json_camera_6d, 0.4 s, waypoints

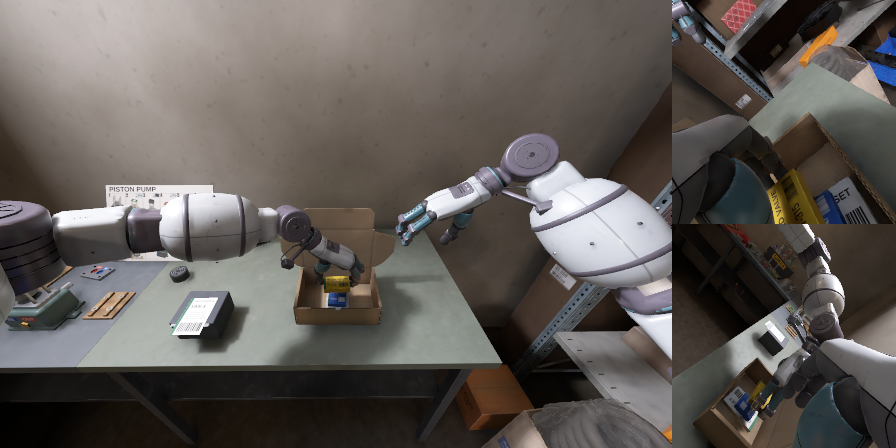R 225 36 566, -17 68 71, -98 -5 -18, 88, tips 21 4 153, 30 112 155, 6 112 155. L 9 173 697, 3 74 68, -100 2 2, 74, tips 20 -3 153, 30 -99 154, 6 -98 155. Base. Head 0 33. Camera 623, 0 -84 -54
{"right": {"position": [0.225, 0.036, 0.566], "rotation": [0.089, 0.727, -0.681, -0.982, -0.053, -0.184], "gripper": 0.088, "thumb": [0.021, 0.004, 0.153], "index": [0.030, 0.112, 0.155], "middle": [0.006, 0.112, 0.155]}, "left": {"position": [0.009, 0.173, 0.697], "rotation": [-0.006, 0.678, -0.735, -1.000, 0.017, 0.024], "gripper": 0.074, "thumb": [0.020, -0.003, 0.153], "index": [0.030, -0.099, 0.154], "middle": [0.006, -0.098, 0.155]}, "base": [0.000, 0.000, 0.000], "head": [-0.001, 0.575]}

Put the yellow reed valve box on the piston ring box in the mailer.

{"right": {"position": [0.224, 0.036, 0.566], "rotation": [0.088, 0.727, -0.681, -0.981, -0.053, -0.184], "gripper": 0.088, "thumb": [0.021, 0.004, 0.153], "index": [0.030, 0.112, 0.155], "middle": [0.006, 0.112, 0.155]}, "left": {"position": [0.009, 0.209, 0.722], "rotation": [-0.006, 0.676, -0.737, -1.000, 0.017, 0.024], "gripper": 0.060, "thumb": [0.022, -0.016, 0.153], "index": [0.030, -0.091, 0.154], "middle": [0.006, -0.094, 0.154]}, "base": [0.000, 0.000, 0.000], "head": [-0.002, 0.575]}
